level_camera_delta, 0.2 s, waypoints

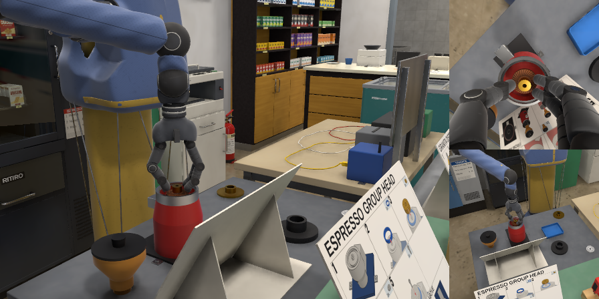R -125 397 1067, 0 100 0, 98 0 22, 33, tips 0 -28 177, 15 27 178, -15 27 178. Base. Camera 588, 0 28 96, 100 0 0

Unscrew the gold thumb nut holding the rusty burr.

R499501500500547501499t500500500i500500500m500500501 B500500500
